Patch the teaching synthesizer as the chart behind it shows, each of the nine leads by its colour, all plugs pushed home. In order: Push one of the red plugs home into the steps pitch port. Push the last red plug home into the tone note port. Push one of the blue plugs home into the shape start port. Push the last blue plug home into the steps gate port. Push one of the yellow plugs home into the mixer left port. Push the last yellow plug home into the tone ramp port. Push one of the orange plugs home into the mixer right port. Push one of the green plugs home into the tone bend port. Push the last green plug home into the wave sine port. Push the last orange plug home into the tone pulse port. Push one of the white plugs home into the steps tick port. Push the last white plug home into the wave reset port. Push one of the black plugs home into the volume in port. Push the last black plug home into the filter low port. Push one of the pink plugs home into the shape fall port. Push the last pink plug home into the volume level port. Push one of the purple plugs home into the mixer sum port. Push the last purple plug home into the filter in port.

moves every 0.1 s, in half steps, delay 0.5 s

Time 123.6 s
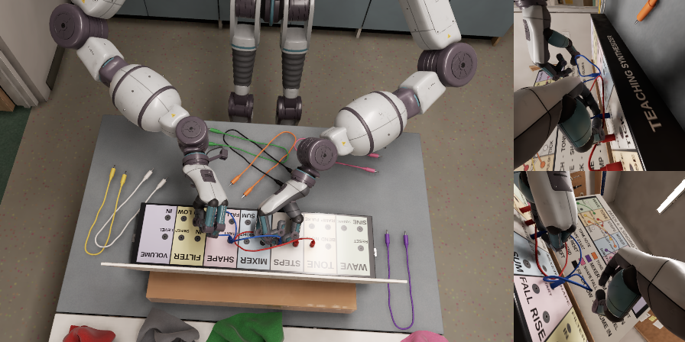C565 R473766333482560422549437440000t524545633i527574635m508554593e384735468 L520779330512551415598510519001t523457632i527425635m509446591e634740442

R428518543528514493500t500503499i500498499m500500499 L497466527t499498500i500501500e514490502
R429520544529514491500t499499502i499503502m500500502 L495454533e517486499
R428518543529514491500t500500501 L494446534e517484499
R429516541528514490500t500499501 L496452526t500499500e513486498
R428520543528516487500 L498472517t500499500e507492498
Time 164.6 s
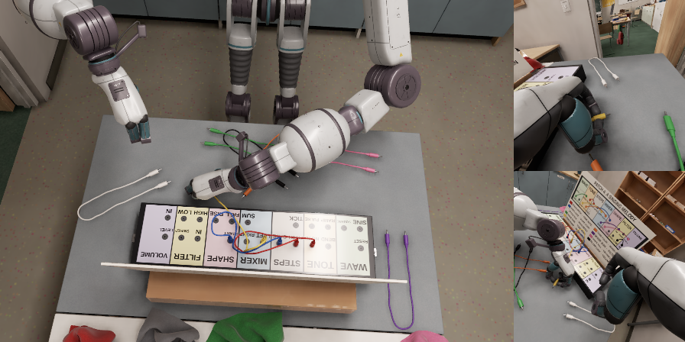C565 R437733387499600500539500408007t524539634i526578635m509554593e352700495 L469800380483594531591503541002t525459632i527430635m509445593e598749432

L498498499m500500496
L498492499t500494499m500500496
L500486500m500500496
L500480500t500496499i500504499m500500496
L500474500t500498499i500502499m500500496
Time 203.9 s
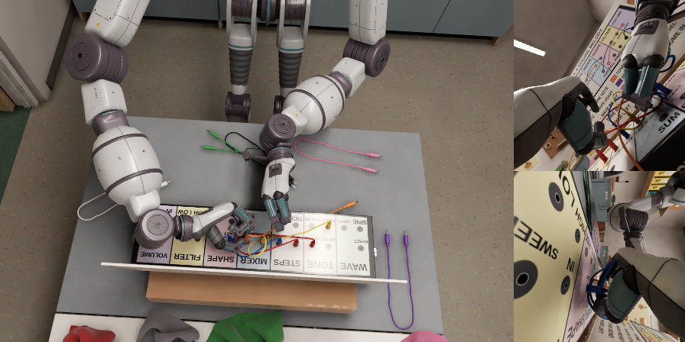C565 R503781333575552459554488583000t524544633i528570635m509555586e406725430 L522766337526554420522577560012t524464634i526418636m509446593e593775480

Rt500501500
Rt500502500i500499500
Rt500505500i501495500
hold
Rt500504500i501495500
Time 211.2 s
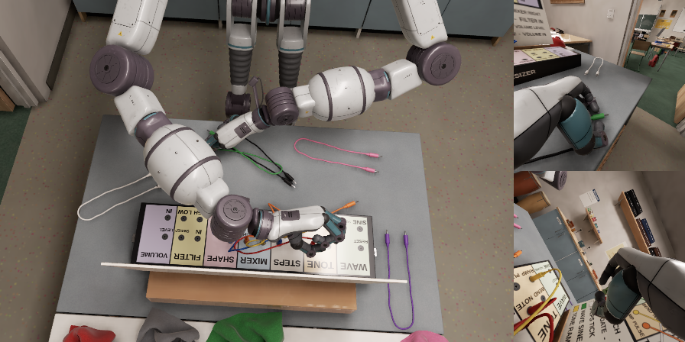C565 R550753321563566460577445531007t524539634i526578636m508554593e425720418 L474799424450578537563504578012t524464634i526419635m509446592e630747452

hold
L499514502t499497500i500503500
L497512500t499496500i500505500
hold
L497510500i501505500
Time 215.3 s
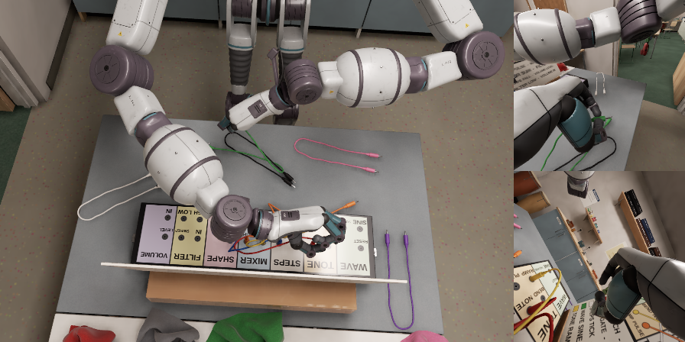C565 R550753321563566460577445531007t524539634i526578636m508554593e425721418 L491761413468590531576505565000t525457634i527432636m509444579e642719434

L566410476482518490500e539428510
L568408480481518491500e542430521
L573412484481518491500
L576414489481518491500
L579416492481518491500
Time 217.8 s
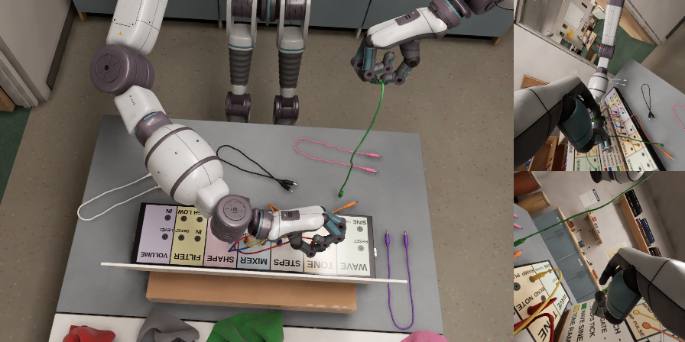C565 R550753321563566460577445531007t524539634i526578636m508554593e425720418 L563687385490590458599508493000t525458633i527432636m509444578e682666468

L486592434479516506500t501492497i502508495
L485594436478516507500t501491496i502509494
L486594434478516507500t500490496i502510494
L487594433479516508500
L486594431481516510500e465570470
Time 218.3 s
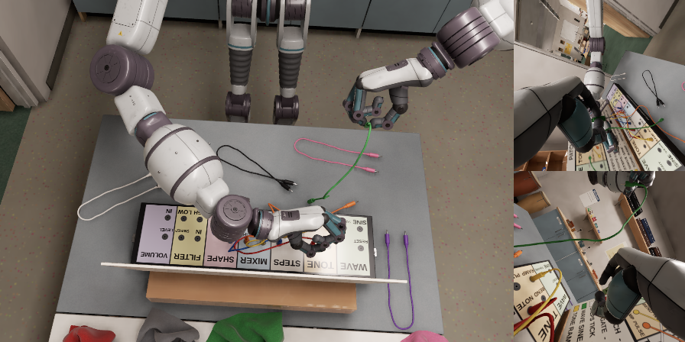C565 R550753321563566460577445531007t524539634i526578636m508554593e425720418 L560705370481582446598509480000t525458633i527432636m509444578e680673464

L484596433481516510500e460576470
L486594434481516510500e453584472
L486590440481514510500e449586476
L488584447484512510500e449580479
Ri500499499 L490580457488510508500e451570483
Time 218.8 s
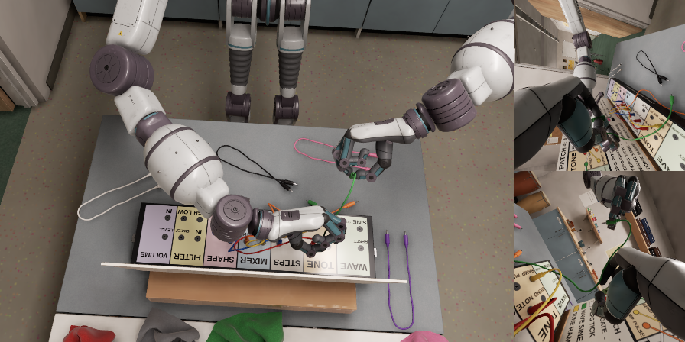C565 R550753321563566460577445531007t524539634i526578636m508554593e425720418 L556729352467569436593510463000t525458634i527432636m509444578e673688457

L492580466490506505500t501492496i502509495e455560487
L494576479493502502500t501491496i502510494e463550494
L498574490497502500500t501490496e472542499
L500558497e480528501
L500540500i502509495e489516504
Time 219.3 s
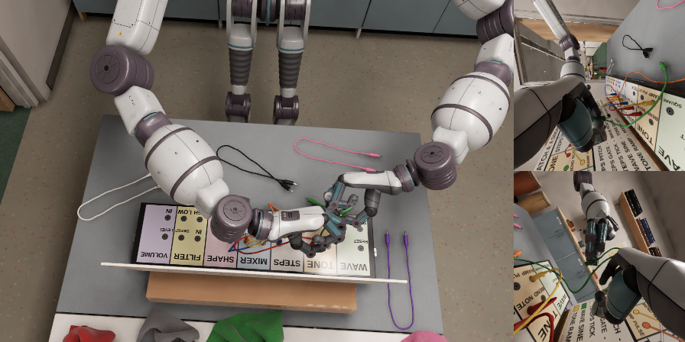C565 R550753321563566460577445531007t524539634i526578636m508554593e425721418 L551755334450554432584512448000t525458634i527432636m509444578e658714448

L500518500t500491496i502509496e495506503
Lt500492496i502508496e500502503
L500500500t500493497i501507497
Lt499494498i500506497
hold
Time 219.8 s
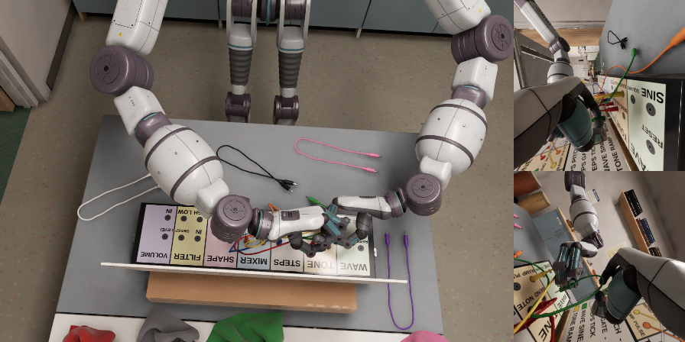C565 R550754321563566460577445531006t524539634i526577635m508554593e425720418 L550772330447550431582511444000t525457634i527432636m509444578e651724447

Lt500494497
L500502500497500500500
L502506501
L503512500494500500500
L501518498
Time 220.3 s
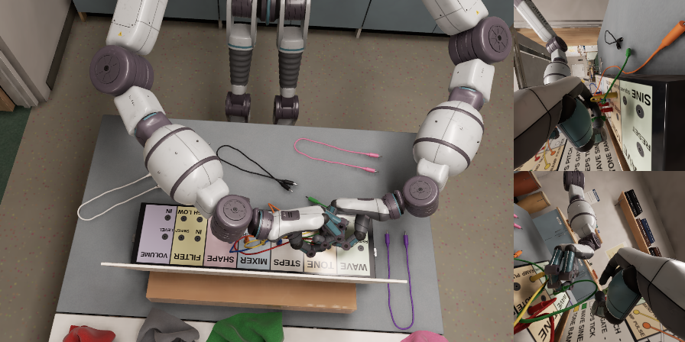C565 R550753321563566460577445531006t524539634i526577635m508554593e425721418 L550774330447550431583511445000t525457634i528432636m509444578e650724447

L500522500497500500500
L500516500
L501512498
Lt500493497i501507496
Lt501492497i502508496
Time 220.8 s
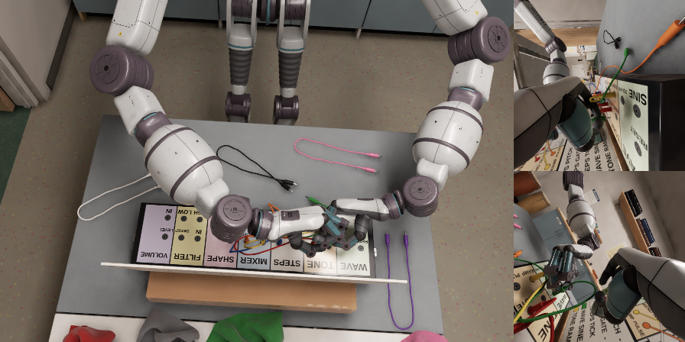C565 R550753321563566460577445531006t524539634i526577635m508554593e425721418 L551775329447548430583510445000t524457634i527432636m509444578e650725448

Lt501491496i502509495
Lt501490496i502510495
Lt501487494i502513493m500500501
L500504500t502485492i503515491
L502506501
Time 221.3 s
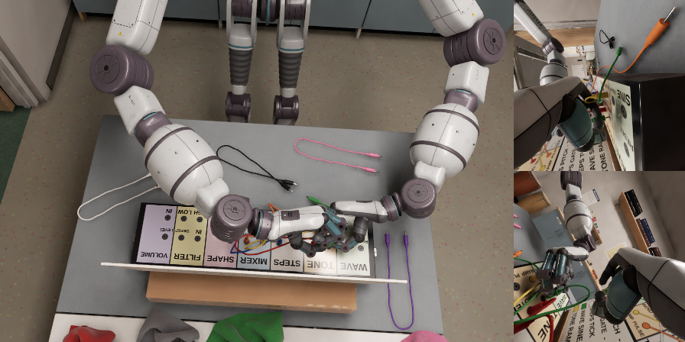C565 R550753321563566460577445531006t524539634i526577635m508554593e425721418 L551779329447548430583509444000t524457634i527432636m509444578e649727448

L502510501
L500512500
hold
L500508500
hold
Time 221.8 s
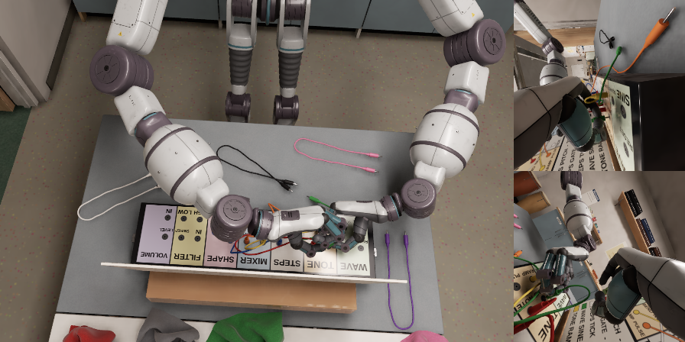C565 R550753321563566460577445531006t524539634i526577635m508554593e425721418 L551779329447548429583509445000t524457634i527432637m509444579e649727448

hold
L500502500t502485493
L500500500t501490495i502508494m500501504
L498494496t500498498i500498497m500500507e504492495
L497488495t500503500i499492499m500501512e502490494
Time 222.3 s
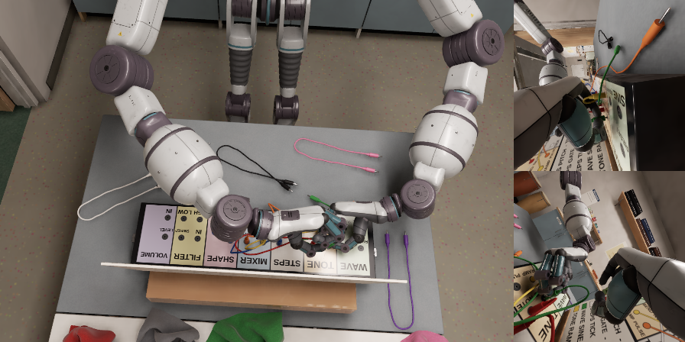C565 R550753321563566460577445531006t524539634i526577635m508554593e425721418 L551780329447547429583509444000t524457634i527432637m509444579e648728449

L497480492i499492500e502490494
L497478492t499504500i499493500m500500506e501490493
L497490497t500501500i500498500
L498496499
Li500501500
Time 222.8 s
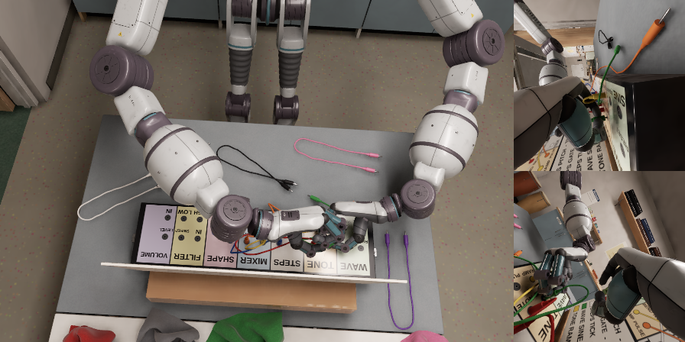C565 R550754321563566460577445531006t524539634i526577635m508554593e425721417 L551780329448548430583509445000t525456633i527430635m509445585e649727448

hold
Lt500498500i500502500
Lt500495500i501505500
hold
Lt500496500i501505500
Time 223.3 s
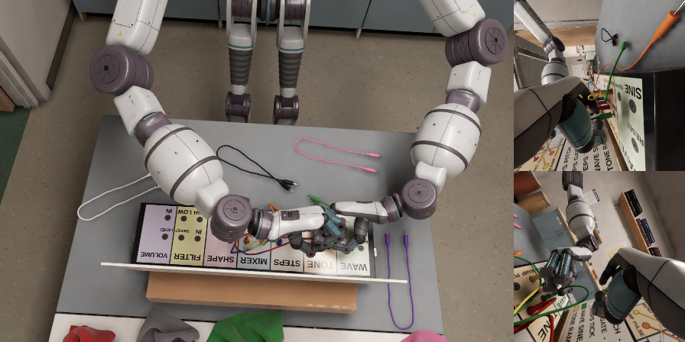C565 R550753321563566460577445531006t524539634i526577635m508554593e425721418 L550776328447548429583509444005t524460633i526423635m509445592e649726447

Lt500502500i500505500
Li500505500
Lt500496498i500504498
Lt501486494i502510494m500500497
Lt503478489i504517489m500501496
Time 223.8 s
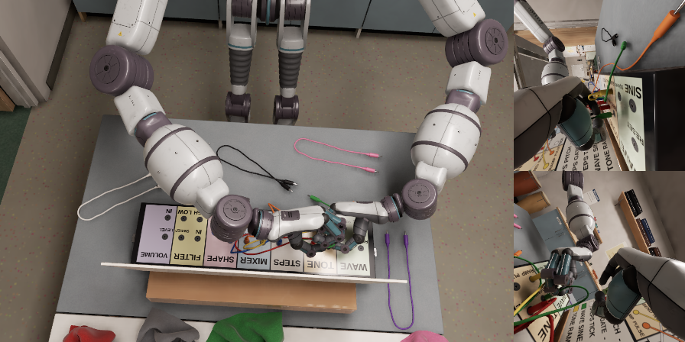C565 R550753321563566460577445531006t524539634i526577635m508554593e425721418 L550776328447548429583509444000t524455633i527428635m509445593e649726447

Lt503478488i504518488m500500496
Lm500500496
Lm500500496
Lm500500496
L501502498m500500496
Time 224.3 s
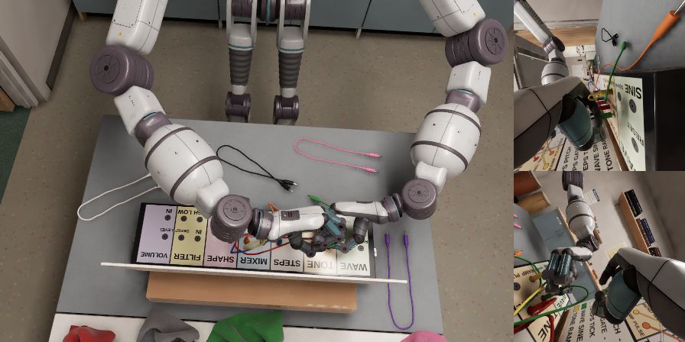C565 R550753321563566460577445531006t524539634i526577635m508554593e425721418 L550776328447548429583509444000t524453632i528432635m509445590e649726447

L501504498
L501512498m500500496
L503520497
L503524497
L505528497i504519489m500499498
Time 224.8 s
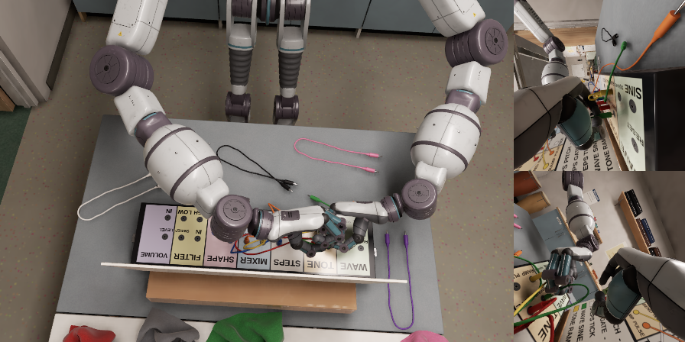C565 R550753321563566460577445531006t524539634i526577635m508554593e425721418 L550776328447547429583509445000t524452632i528432634m509445584e649726447

L505526497
hold
hold
L501510498t505481490i504519489
L500502500t504487493i503513493m500501503
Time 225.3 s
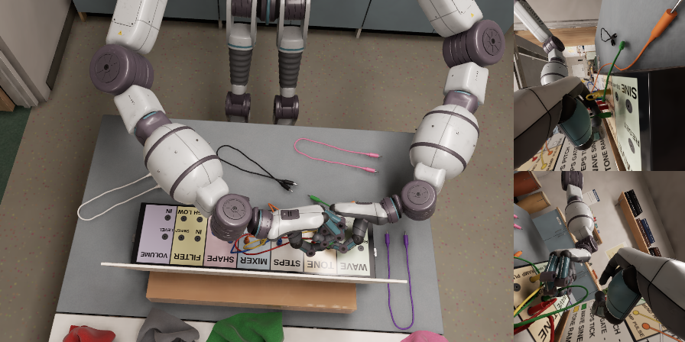C565 R550753322563566460577445531006t524539634i526577635m508554593e425721418 L550778328447548430583509444000t523452632i528432634m509445580e647727447

L500502500499500502500t502499498i500500498m500500507
L502502501t501508501i498492501m500501513
L505498507t499509501i495491501
L511486512t500509502i497491502m500500507
L514470518t500504501e528478514
L517462523t500501500i500499500e534470516
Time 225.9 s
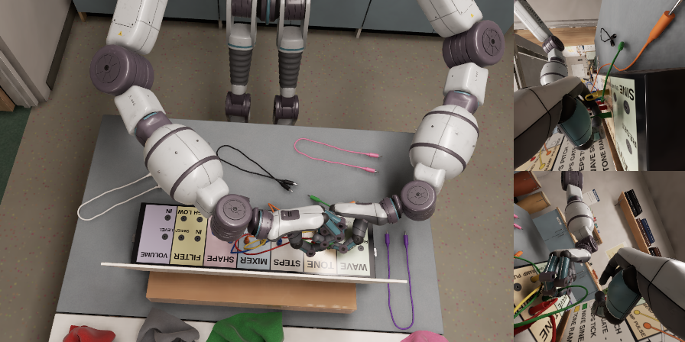C565 R550754321563566460577445531006t524539634i526577635m508554593e425721418 L550777328447548430583510445000t525452632i531432635m509445580e648727447

L520452526t500499500i500502500
L520446526
L516456522
L510472516
L505488507
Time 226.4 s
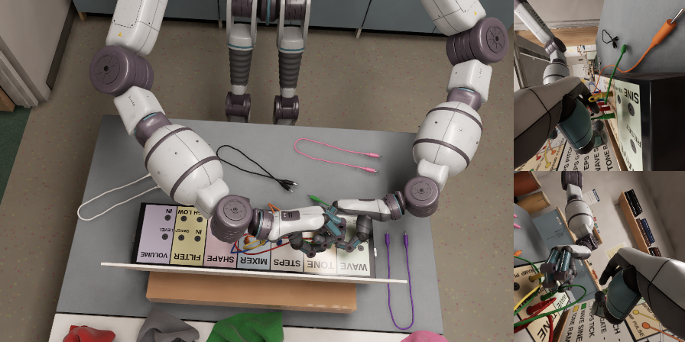C565 R550753321563566460577445531006t524539634i526577635m508554593e425721417 L552775330447547429583510445009t524462634i526421636m509446593e651725449

hold
hold
hold
R495498503502500501500t500498499i500502500 L500500500t500501500i500498500
R488498508506500502500t500496499i500504500 Lt500503500i500496500
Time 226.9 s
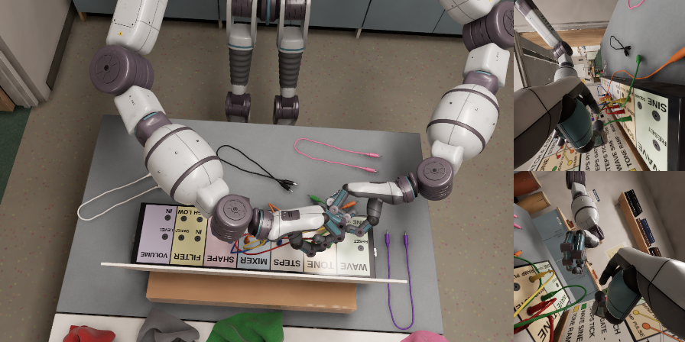C565 R550753321563566460577445531006t524539634i526577635m508554593e425721418 L556763336447547429583510445007t524461634i526423636m509445593e659718454

R478494513509502505500e470474498 L500498503501496498500
R467494519513504509500t500498500 L502494507504492495500
R455488524518504513500 L507488514508486494500
R448490532521506513500 L508484521512480492500i500500499
R444488533521510513500 L507480525514476491500e539438507
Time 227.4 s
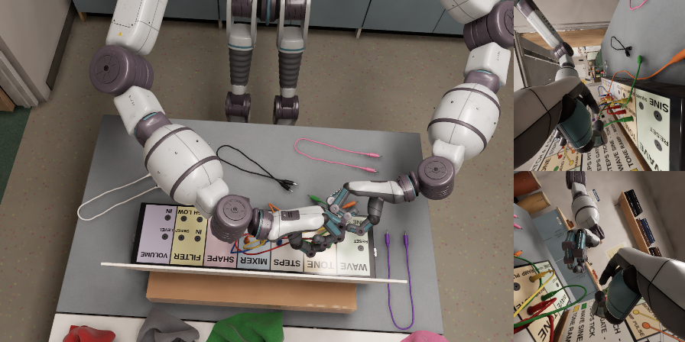C565 R550753321563567460578445531007t524539633i526578635m508554593e424720418 L556763336447547429583510445007t524461634i526422636m509445593e659718454

R443488535518512513500e430440510 L510478528516472490500
R441486534516514512500e431436514 L512478526519470490500
R440486535515516510500e432436520 L512476526521472492500
R436488540513518509500e429432526 L510476528519472493500
R433488543512520511500 L510480528520472496500
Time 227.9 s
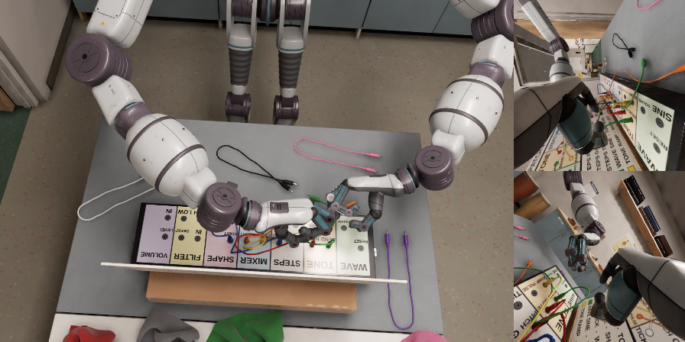C565 R540751327555576467583449521012t524536633i526581635m508554593e412711418 L558761338456553427588509454012t524464634i526419636m509445593e664713456

R428482543512524511500 L510476525520470496500
R424482547512528511500 L510478525521470497500
R420484549512528511500e437392538 L511478523521470497500
R424482547512526511500e445412542 L510478522520472499500
R425484546513528509500e452426546 L510478522518472500500
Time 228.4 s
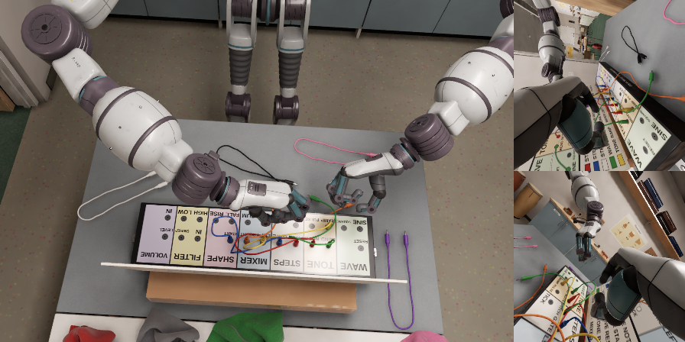C565 R521749338541587472590457499012t524536633i526581635m508554593e389689424 L562755347482569430598507482012t524464634i526419635m509445593e673690457

R425486546515528508500 L513480522520470502500
R422482546515530508500 L514476520520470502500
R418488551516530509500 L513480525521470503500
R417486549517532507500 L511478523520470504500
R417482546517532505500 L511476523519470506500
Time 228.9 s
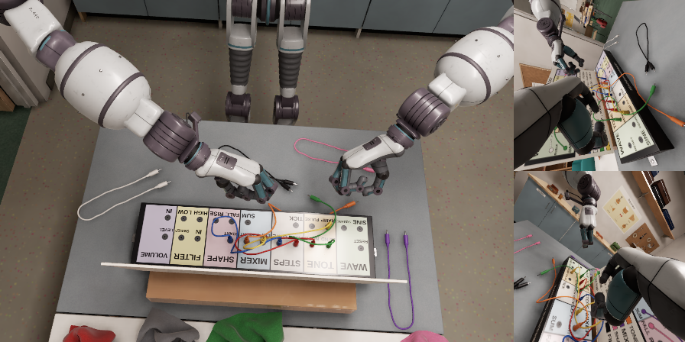C565 R502745349527592472591466475012t524536633i526581635m508554593e376668432 L565750353499580440600506507012t524464634i526419635m509445593e675686459

R417484546517532505500e457492576 L513478522520470507500
R415484548517532505500e461488578 L514480523520470507500
R415486548517534505500e464492580 L516478522519470509500
R415484548516534503500e466494582 L516478524518468510500
R415484548514532505500 L516480524518468510500
